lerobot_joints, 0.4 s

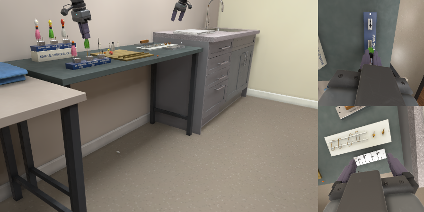R joints 35 92 -99 119 -6 -27 93, 256 -451 1043, 34 0 -94, 0 -100 0, 94. L joints -17 84 -44 98 -30 -1 -5, 175 489 971, -3 -21 -98, -99 12 0, 12. Torso joints 720. Base. Camera -908 1319 1099, 56 -75 -35, -80 -60 3
{"right_j1.pos": 34.8, "right_j2.pos": 92.2, "right_j3.pos": -99.1, "right_j4.pos": 119.0, "right_j5.pos": -6.4, "right_j6.pos": -26.8, "right_j7.pos": 92.8, "right_grip.pos": 100, "left_j1.pos": -16.9, "left_j2.pos": 83.6, "left_j3.pos": -44.2, "left_j4.pos": 98.0, "left_j5.pos": -30.5, "left_j6.pos": -1.0, "left_j7.pos": -4.6, "left_grip.pos": 13, "t1.pos": 719.6, "forward.pos": 0.0, "left.pos": 0.0, "turn_left.pos": 0.0}

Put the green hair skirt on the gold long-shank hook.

{"right_j1.pos": 34.8, "right_j2.pos": 92.1, "right_j3.pos": -99.1, "right_j4.pos": 119.0, "right_j5.pos": -6.4, "right_j6.pos": -26.8, "right_j7.pos": 92.8, "right_grip.pos": 100, "left_j1.pos": -16.4, "left_j2.pos": 82.1, "left_j3.pos": -44.3, "left_j4.pos": 96.5, "left_j5.pos": -31.0, "left_j6.pos": -1.3, "left_j7.pos": -5.7, "left_grip.pos": 11, "t1.pos": 719.6, "forward.pos": 0.0, "left.pos": 0.1, "turn_left.pos": 0.0}
